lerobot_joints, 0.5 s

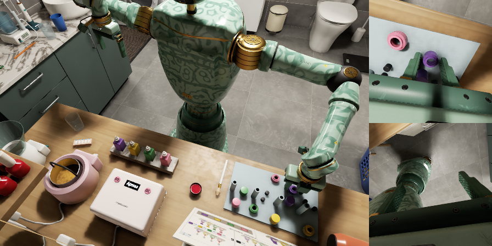R joints 148 74 -98 140 -99 130 -157, 289 -281 284, 0 0 -100, 0 -100 0, 110. L joints 102 98 -107 99 112 -88 40, 349 579 29, -1 1 -100, -21 98 1, 39. Torso joints 251. Base. Camera 792 431 805, -50 -36 -79, -54 84 -4
{"right_j1.pos": 148.2, "right_j2.pos": 73.9, "right_j3.pos": -97.7, "right_j4.pos": 140.5, "right_j5.pos": -99.2, "right_j6.pos": 129.5, "right_j7.pos": -156.5, "right_grip.pos": 100, "left_j1.pos": 102.2, "left_j2.pos": 98.3, "left_j3.pos": -107.5, "left_j4.pos": 99.3, "left_j5.pos": 112.3, "left_j6.pos": -88.0, "left_j7.pos": 39.6, "left_grip.pos": 36, "t1.pos": 251.3, "forward.pos": 0.0, "left.pos": 0.0, "turn_left.pos": 0.0}

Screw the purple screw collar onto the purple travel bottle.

{"right_j1.pos": 148.2, "right_j2.pos": 73.8, "right_j3.pos": -97.7, "right_j4.pos": 140.5, "right_j5.pos": -99.2, "right_j6.pos": 129.5, "right_j7.pos": -156.5, "right_grip.pos": 100, "left_j1.pos": 101.7, "left_j2.pos": 97.9, "left_j3.pos": -108.1, "left_j4.pos": 98.9, "left_j5.pos": 111.6, "left_j6.pos": -86.4, "left_j7.pos": 39.0, "left_grip.pos": 0, "t1.pos": 251.4, "forward.pos": 0.3, "left.pos": -0.2, "turn_left.pos": 0.0}
